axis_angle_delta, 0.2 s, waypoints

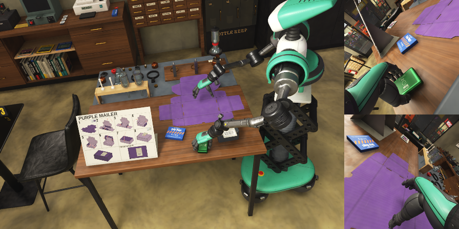R 504 65 878, 0 -1 -100, 96 27 0, 96, tips 15 -12 123, 21 106 124, 4 106 125, -13 107 122, -28 104 102. L 413 435 819, 2 4 -100, -100 -10 -3, 54, tips 15 -13 124, 21 -82 126, 4 -81 125, -13 -80 122, -28 -90 109. Base. Camera 82 1451 2069, 32 -66 -67, -94 -33 -12

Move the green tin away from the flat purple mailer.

right position: 0.0 0.0 0.0; rotation: 0.86 -0.51 0.04 0.1; thumb: 0.0 0.0 0.0; ring: 0.0 0.0 0.0
left position: 0.0 0.0 -0.1; gripper: 3.9; thumb: 0.0 -0.6 0.0; index: 0.0 0.3 0.0; middle: 0.0 0.2 0.0; ring: 0.0 0.1 0.0; little: 0.0 0.0 0.0
base: 0.0 0.0 0.0
